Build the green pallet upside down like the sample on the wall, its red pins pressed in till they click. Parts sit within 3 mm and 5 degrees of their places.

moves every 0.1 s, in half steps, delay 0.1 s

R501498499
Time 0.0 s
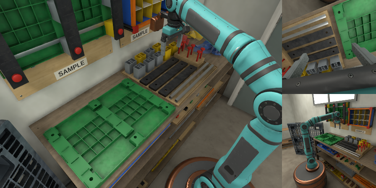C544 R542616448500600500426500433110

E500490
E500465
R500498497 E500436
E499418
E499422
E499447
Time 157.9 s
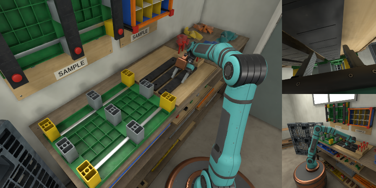C544 R565691476452570446575500434069

hold
R500498497500500500479
hold
hold
hold
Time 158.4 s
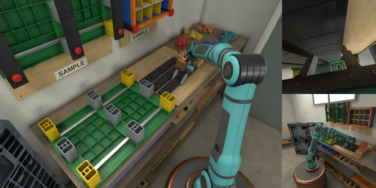C544 R565692476452570446575500434058

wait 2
R500480497
R500460497
R498428491500504500500
R493404483500508500500
R479380468500514500500
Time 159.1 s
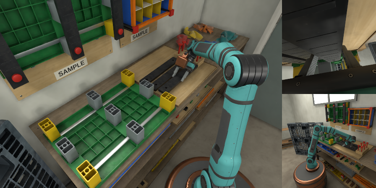C544 R565685476452569447574500433059

R464368452500520500500
R443376433500528500500
R425396419501532501500
R405426408501534501500
R390452400502534501500
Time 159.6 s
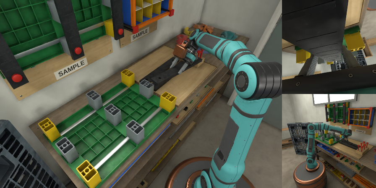C544 R554660464443570456560500420059

R383474396500534500500
R379488396500534500500
R379494397500534500500
R378496396501534503500
R379496397501536503500
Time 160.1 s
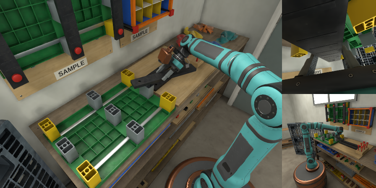C544 R528656442434570472538499407059

R379498396501534503500
R380500397500534500500
R380502397500534500500
R382502398500534500500
R386502400502532502500
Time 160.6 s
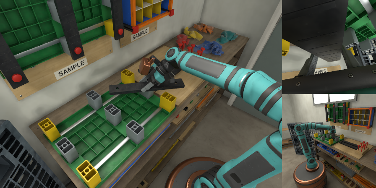C544 R502656420429570491512499401059

R389500403502532502500
R390500405500530502500
R392498406500530502500
R391500406500530502500
R394500408500528502500
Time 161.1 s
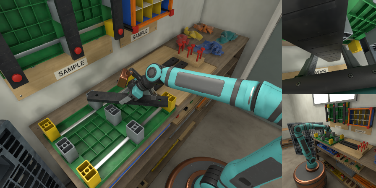C544 R477657400429570509488500401059

R398500410500528502500
R401500414500526500500
R403500414500526500500
R405500415501526502500
R402502415501526502500
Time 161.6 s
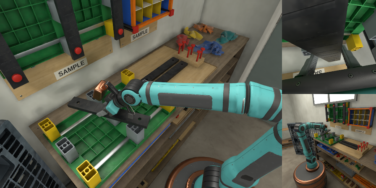C544 R456658381433570524467500406059

R400502412501528502500
R395504408500530500500
R392508403499532503500
R392512404499532503500
R401518410499530503500
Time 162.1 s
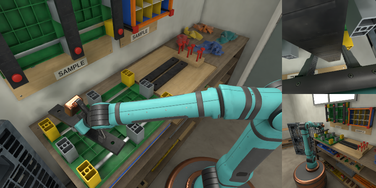C544 R433660362440570539446500416059

R417520423500524500500
R441518444500518500500
R463512463
R483504480498506501500
hold
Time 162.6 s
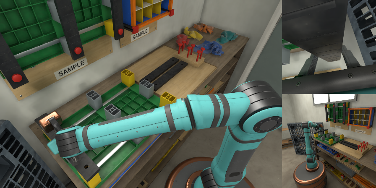C544 R417664348446570548434500425059

hold
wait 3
R504496502
R505494503
hold
hold
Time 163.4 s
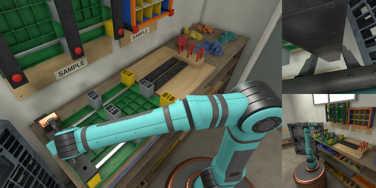C544 R417664348447570548433500426059

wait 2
R503500500
R504504502500498500500
R504508502
R504508502
R504508499
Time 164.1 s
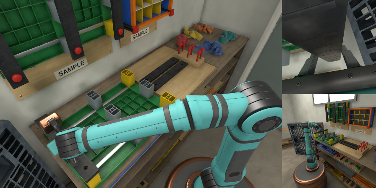C544 R417665348446570547434500425059

R504510499
R504510499
R503510500
hold
hold
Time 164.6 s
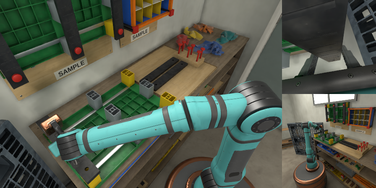C544 R417668348446570547434500425059

R501496499499500499500
hold
hold
R504498499
hold
R504498499500500500510
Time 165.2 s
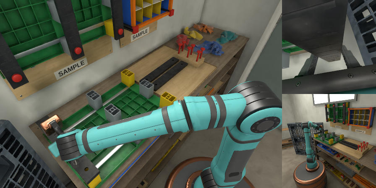C544 R417668348446570547434500425059

R503498500
hold
R503484500
R503466500
R509452508500498500500
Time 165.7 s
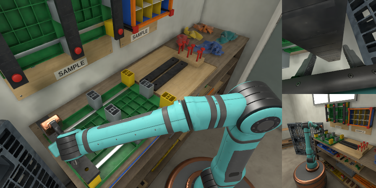C544 R417667348446570547434500425069

R520448520500494500500
R542454545500486500500
R566462570500476500500
R586472592500468500500
R598480606500464500500
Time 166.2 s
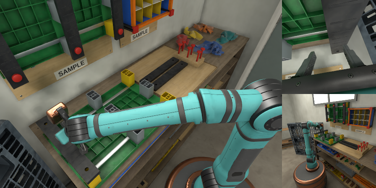C544 R425658357442570542441500419069

R601488608500466500500
R595494604501468502500
R589498595501470502500
R586500592501472502500
R585498590500472500500
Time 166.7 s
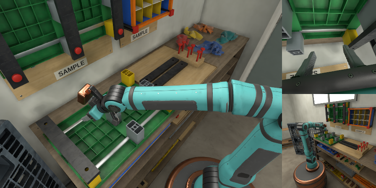C544 R445657379433570526463500407069

R586500590500472500500
R587500592502470499500
R591500595502470499500
R595500601502468500500
R601502606500466500500
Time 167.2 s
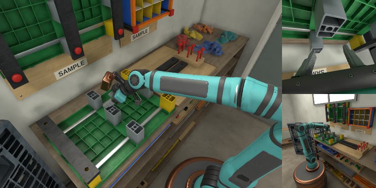C544 R464658399429570511484500401069

R603504609500464500500
R607504612500464500500
R609504615502462500500
R611504615502462500500
R611506616500462498500
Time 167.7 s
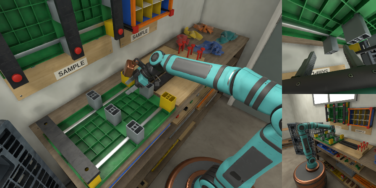C544 R487658424428569492511500401069

R611510615500464498500
R612514614500464498500
R611520613500464498500
R611528614499462497500
R609536613499462497500
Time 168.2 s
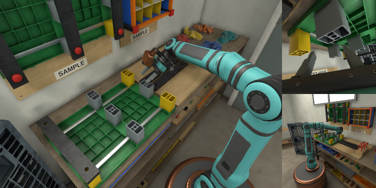C544 R511661449433569473538501407069

R609544611499462497500
R608548609499464497500
R606554608499464497500
R605556607501464496500
R596554599501468496500
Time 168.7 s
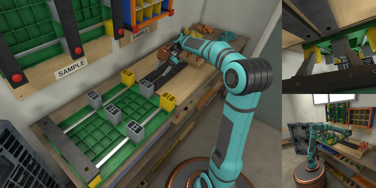C544 R535671473442569456561500421069

R583548585500472497500
R563538564500478497500
R543526545500484497500
R522512523
R508504506501496499500
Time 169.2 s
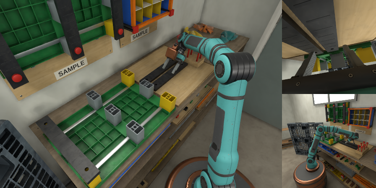C544 R550680489452569447574500433069

hold
R500498497
hold
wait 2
R499498496
R496498496
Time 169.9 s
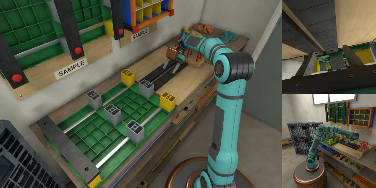C544 R550680490452570447575500433069

hold
hold
hold
R500508497
R500522497
R499542496
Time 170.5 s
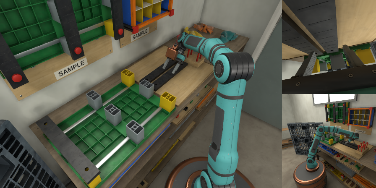C544 R550681490452570447575500433069

R499552496
R499550496
R500538497
R500522497
hold
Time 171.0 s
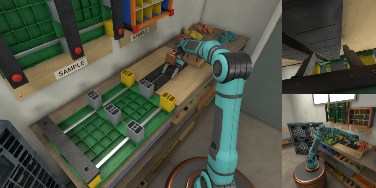C544 R550691489452570446575500433069

hold
hold
R499496499500500500479
hold
hold
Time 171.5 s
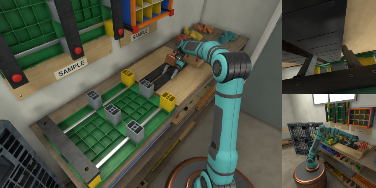C544 R550692490452570446575500433058

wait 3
R500480497
R499460496500502500500
R491432492500512500500
R479412489500528500500
R463398477500546500500
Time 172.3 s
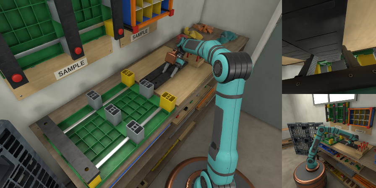C544 R549687489451570447573499432059

R450392462501560501500
R435396440502568501500
R424402420502568501500
R412422402502562501500
R405444391502556501500
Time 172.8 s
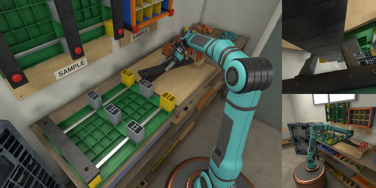C544 R538666481434570472539499408059

R399464387500550500500
R395476384500546500500
R393484384500544500500
R394490382502542500500
R395494381502542500500
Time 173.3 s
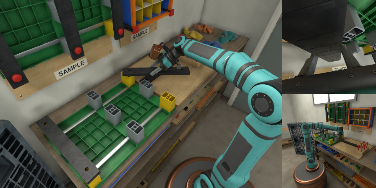C544 R516658457429570499501500400059

R395496382500540502500
R397496386500538502500
R402498390500536502500
R408500397500534502500
R413500403501532502500
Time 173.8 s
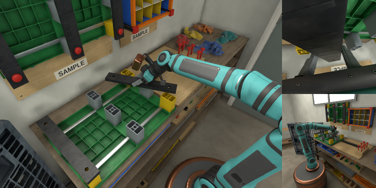C544 R493658433432570521470500405059

R418502407501530502500
R421504412500528500500
R425508416500526500500
R428510419500526500500
R430516418501526502500
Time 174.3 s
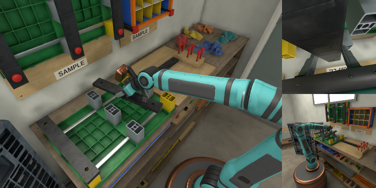C544 R475659414439570537449500414059

R435518423499526503500
R447518437500520503500
R464512454498514501500
R482506476
hold
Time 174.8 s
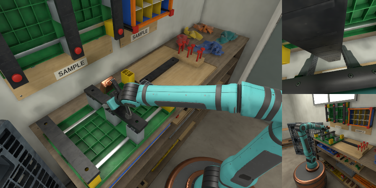C544 R462664399446570547435500424059

hold
hold
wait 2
R504496499
R506496500
hold
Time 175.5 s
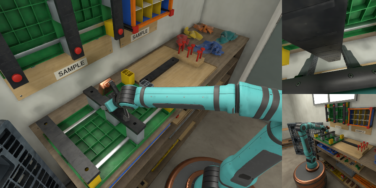C544 R461664398446570547434500425059

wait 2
R501498499
R501500499
R503504500500502500500
R503506500
R503508500
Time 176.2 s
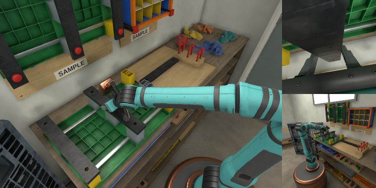C544 R462664398446570547434500425059

R503510500
R503512500
R503512500
R501510499
hold
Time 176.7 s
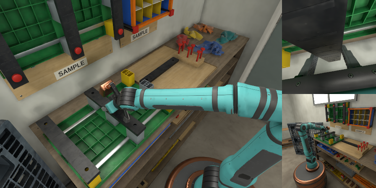C544 R462667398447570548433500426059

hold
R503498497
hold
hold
R503500500500500500510
hold
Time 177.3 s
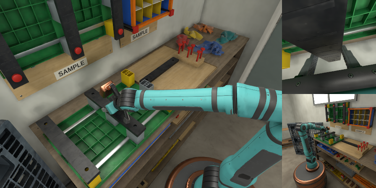C544 R462668398447570548433500426059

hold
hold
R501488499
R501472499
R504456504500498500500
R511448515500494500500
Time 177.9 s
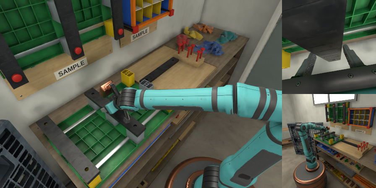C544 R462667398447570548433500426069

R522452531500486500500
R536464551500478500500
R545478566500472500500
R550488575500470500500
R550492575501468502500
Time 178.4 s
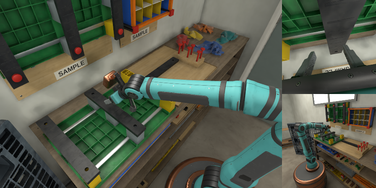C544 R467659406442570541442500418069

R552494574503468501500
R554494577503466501500
R557496585501464502500
R561498591500460500500
R569502602500456500500
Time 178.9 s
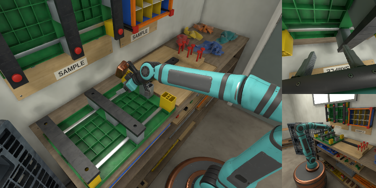C544 R478658423433570526464500407069

R578504612502450499500
R583506618502448501500
R585510620500448502500
R585514619500448500500
R585520621500448498500
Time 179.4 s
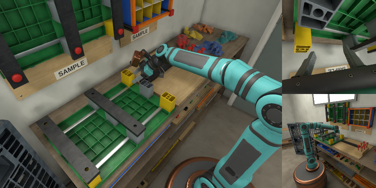C544 R495659447428569501499500400069

R586528620500446498500
R586536618500446498500
R586544614500448500500
R586550613501448498500
R584554612501450498500
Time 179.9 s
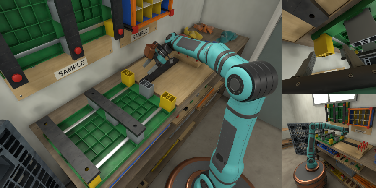C544 R513666473433569473538501407069

R582556610499450497500
R575554601499454497500
R566546590500460497500
R551536567500468497500
R535524545500478497500
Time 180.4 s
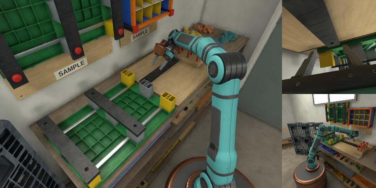C544 R531677497446569452567501426069

R517512523501488499500
hold
hold
hold
hold
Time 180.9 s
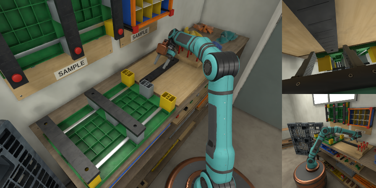C544 R535680503452570447574500433069

hold
hold
R497498497
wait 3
R500508497
R499522496
R499540496
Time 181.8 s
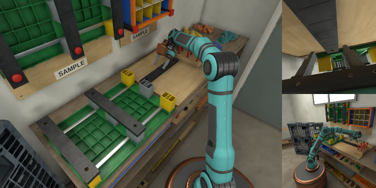C544 R535681503452570447574500433069

R499550496500498500500
R500550497
R500540497
R500522497
hold
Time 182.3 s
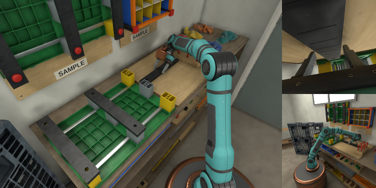C544 R535691503452570446575500434069

hold
R500498497500500500479
hold
hold
hold
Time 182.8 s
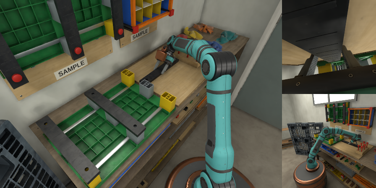C544 R535692503452570446575500434058

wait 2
R500480497
R499460496
R498428486500504500500
R497404473500512500500
R496384450500526500500
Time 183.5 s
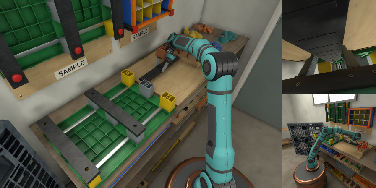C544 R535685502452569447574500433059

R494376429500540500500
R485386410500554500500
R474404401502564501500
R462434403502572501500
R453456406500574500500
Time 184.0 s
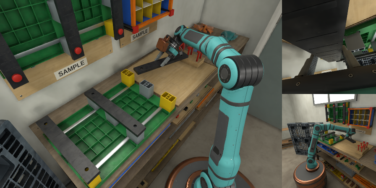C544 R531662485436569467546500411059

R446476410500574500500
R441488413500574500500
R441498415502576500500
R442504417502576500500
R445508418502574500500
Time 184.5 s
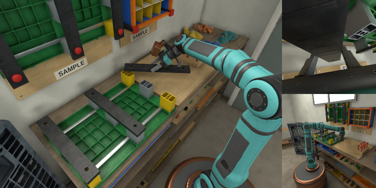C544 R519659467428569507490499401059

R447514419500572498500
R450518427501566498500
R457518436502560499500
R467516450503546501500
R476510463501532502500
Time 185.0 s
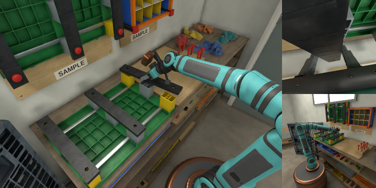C544 R508663451442570542442500419059

R487504480
R494500490500508500500
R499498496500502500500
hold
hold
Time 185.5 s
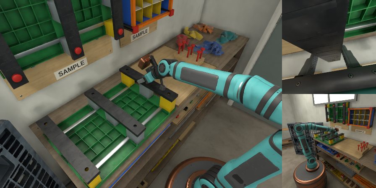C544 R506664448447570548434500425059

R501496499
hold
hold
R503496500
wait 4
R503500497
R504504499
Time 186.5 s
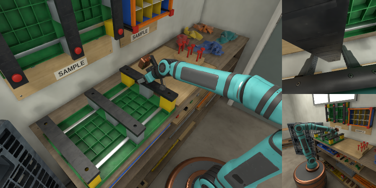C544 R506664448446570548434500425059

R503508500
R503510500
R501510499
R503510497
R500510497
